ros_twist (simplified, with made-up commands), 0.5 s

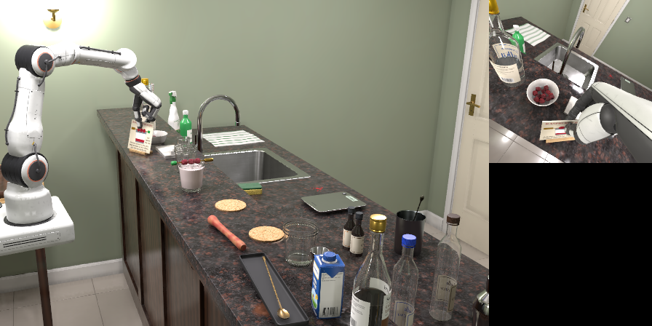R 565 308 119, -21 19 -96, 97 -8 -23, 0, tips 17 61 175, 25 78 177, 9 63 90, -14 60 80, -31 59 73. Base. Camera -122 -1878 647, 45 84 -29, 88 -47 1

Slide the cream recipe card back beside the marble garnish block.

twist: {linear: {x: -0.001, y: 0.000, z: 0.021}, angular: {x: 0.00, y: 0.00, z: 0.00}}
gripper: {position: 0.000}
thumb: {thumb_x: 0.000, thumb_y: 0.000, thumb_z: 0.000}
index: {index_x: 0.000, index_y: 0.000, index_z: 0.000}
middle: {middle_x: 0.000, middle_y: 0.002, middle_z: -0.002}
ring: {ring_x: 0.000, ring_y: 0.000, ring_z: 0.000}
little: {little_x: 0.000, little_y: 0.000, little_z: 0.000}
cmd_vel: {linear: {x: 0.000, y: 0.000}, angular: {z: 0.000}}
